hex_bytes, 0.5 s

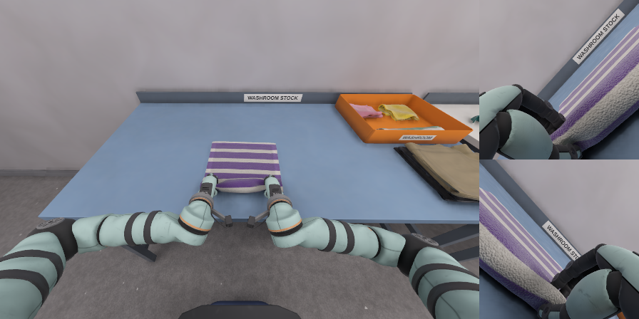R 96 469 313, 1 86 52, 2 -52 86, 11, tips 13 27 105, 17 51 106, 4 50 105. L -87 468 318, 2 86 52, -2 52 -86, 13, tips 14 -26 105, 18 -51 106, 4 -52 106. Base. Head 0 34. Camera 1296, 0 72 69, 100 0 0

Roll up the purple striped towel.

80181F7F28D67FD7FEEB68008008008008008008008008007FF7DB7F672A8067FCE4B800800800800800800800800800800800800800800
